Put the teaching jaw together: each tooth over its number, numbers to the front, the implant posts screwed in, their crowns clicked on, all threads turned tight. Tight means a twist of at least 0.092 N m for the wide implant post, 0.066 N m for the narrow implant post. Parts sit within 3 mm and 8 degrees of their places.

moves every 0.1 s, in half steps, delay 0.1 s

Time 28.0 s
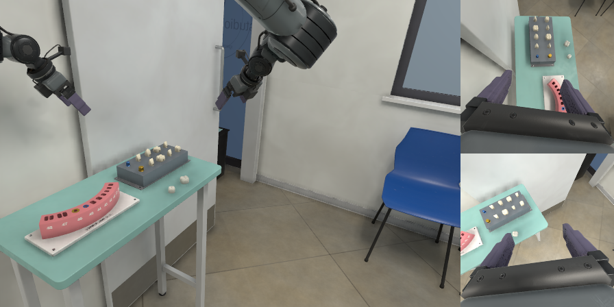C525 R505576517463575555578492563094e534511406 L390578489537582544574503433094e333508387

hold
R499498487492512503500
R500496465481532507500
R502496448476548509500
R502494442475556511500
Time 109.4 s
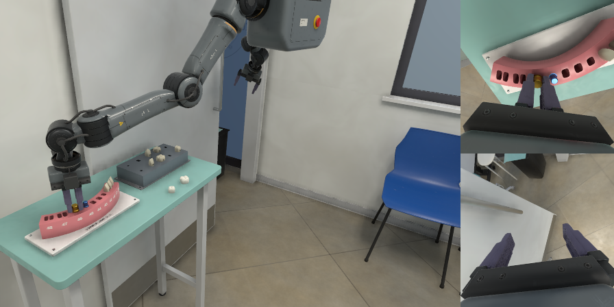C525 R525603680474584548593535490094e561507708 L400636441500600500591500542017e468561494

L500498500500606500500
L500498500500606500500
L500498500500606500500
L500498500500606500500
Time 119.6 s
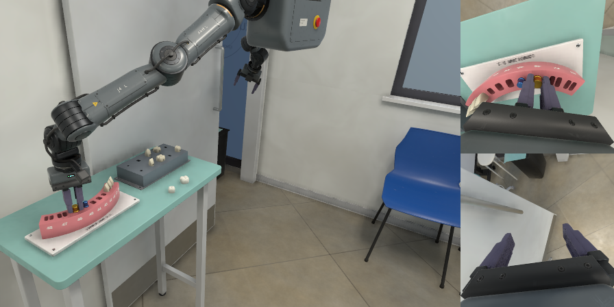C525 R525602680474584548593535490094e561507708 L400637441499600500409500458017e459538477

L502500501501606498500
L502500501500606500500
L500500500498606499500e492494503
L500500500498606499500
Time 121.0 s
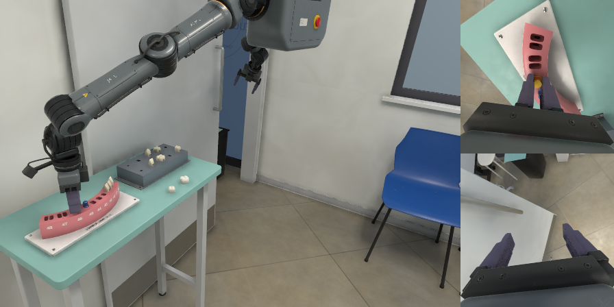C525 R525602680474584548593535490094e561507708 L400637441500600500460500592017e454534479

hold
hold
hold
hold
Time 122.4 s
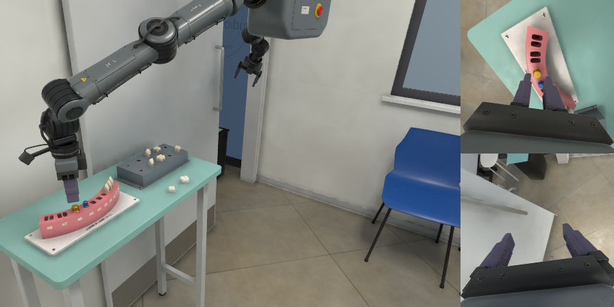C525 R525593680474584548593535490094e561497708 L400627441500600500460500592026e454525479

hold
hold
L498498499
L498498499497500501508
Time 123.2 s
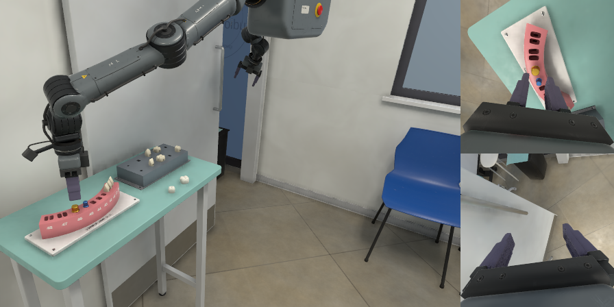C525 R525593680474584548593535490094e561497708 L402627445499600497458502591034e466529473

L514498537494492504500
L524500555491488505500
L531500573490484508500
L537498583489482510500
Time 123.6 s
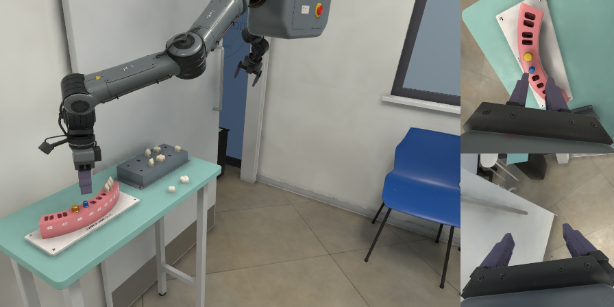C525 R525593680474584548593535490094e561497708 L405626453496600493452505588034e476534470

L537498587486480511500
L538498592486480511500
L538498592488480512500
L538498590489480515500
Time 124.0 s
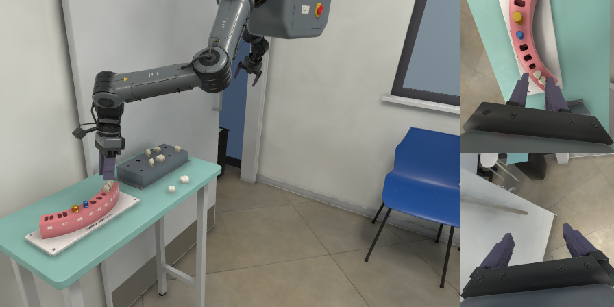C525 R525593680474584548593535490094e560497708 L414626472490598481439509579034e493542471

L538498592489480515500
L538498592488482512500e535540538
L536498591489482515500e535536540
L538500590489482515500e529526528
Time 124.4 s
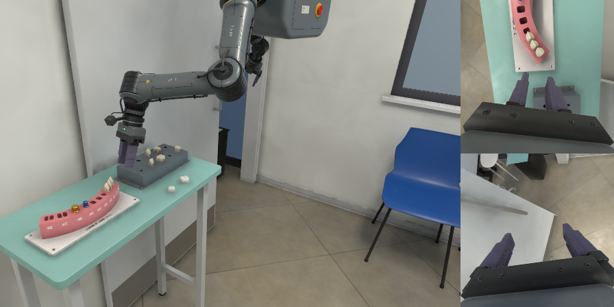C525 R525593680474584548593535490094e560497708 L423625494482593469426508566034e504551479

L539502588489482515500e510512516
L533512587490482517500
R500500500 L533526578491484516500
L523542550492488512500
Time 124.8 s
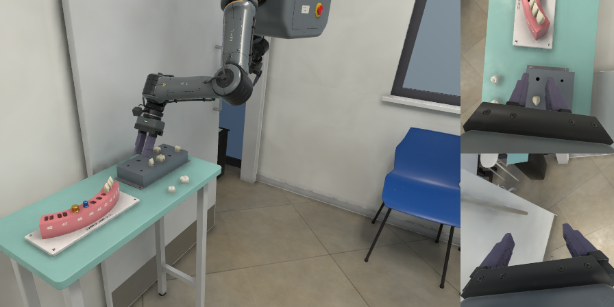C525 R525592681474584548593535490094e560497708 L430626512477589460417504556034e504552481

L512554523497492507500
L503546503498496504500
L500532500
L502518501
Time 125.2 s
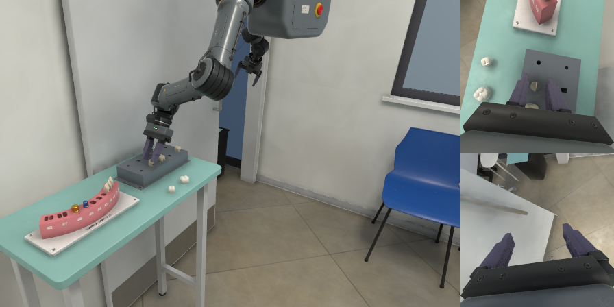C525 R525593680474584548593535490094e561497708 L434636518474585454413500550034e490549479

hold
L500500500500500500500
hold
L500500500500500500467
hold
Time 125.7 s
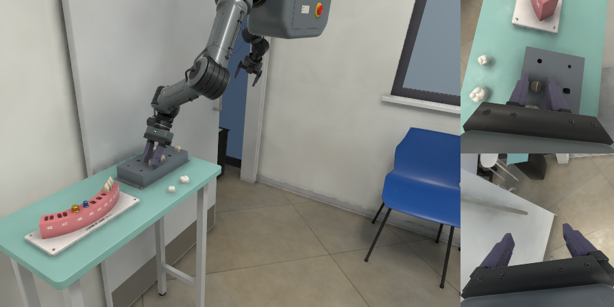C525 R525592680474584548593535490094e561497708 L434638519474585454413500550034e488548479

hold
hold
hold
hold
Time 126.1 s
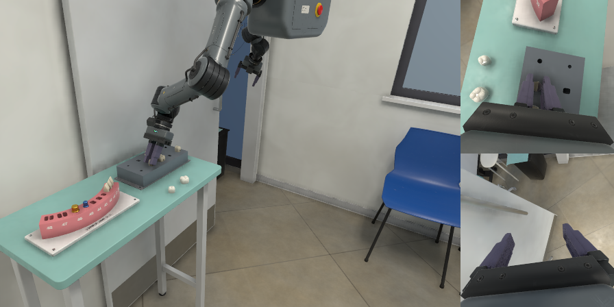C525 R525592680474584548593535490094e561497708 L434638518474585454413500550018e488548479

L500498500
L500484500
L499466502
L500444500500498500500
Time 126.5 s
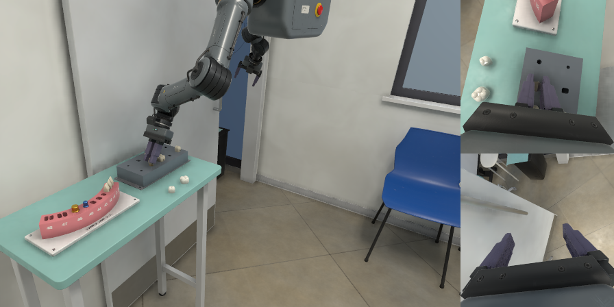C525 R525592680474584548593535490094e561497708 L434636518474585454413500550017e490549479

L499426497500496500500
L492422479500492500500
L483424455500488500500
L473444429498488499500
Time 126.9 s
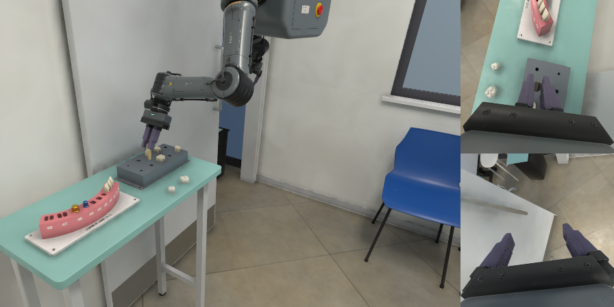C525 R525592681474584548593535490094e561497708 L432620515476586454411500546017e506555484

L466470414498488499500
L462486408499486502500
L462496408499486502500
L463498407500488500500
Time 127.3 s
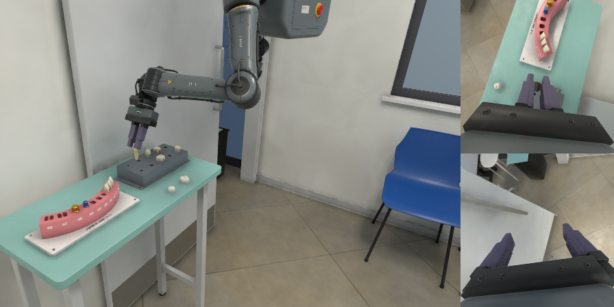C525 R525592680474584548593535490094e561497708 L425614497481586452407500537017e514558490

L463498407500488500500
L462500408499486502500
L462500408497486501500
L466500414497488501500
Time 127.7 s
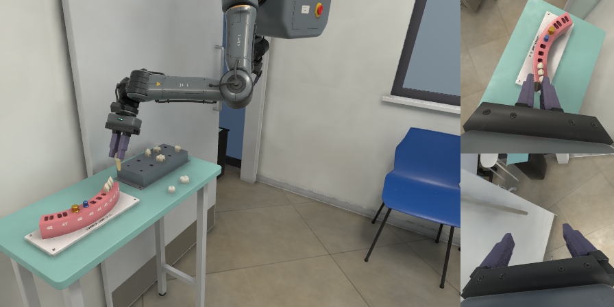C525 R525592680474584548593535490094e561497708 L417614476486585450404500527017e509557488

L471504428500490500500
L480510447500494500500
L486516467499496502500
L494512484
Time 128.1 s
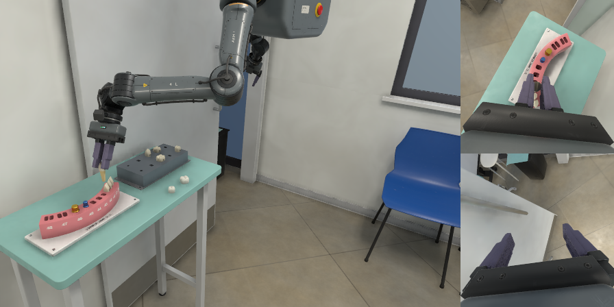C525 R525592680474584548593535490094e561497708 L411616462489585449402500521017e501554483

L498504495
hold
hold
L502522501
L502542501
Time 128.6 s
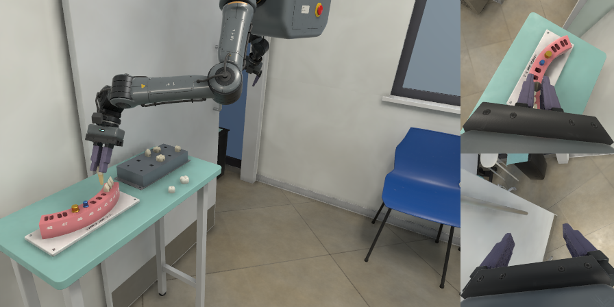C525 R525592680474584548593535490094e561497708 L411617460489585448402500520017e500552481

L502542501
L500534500
L500534500
L500536500
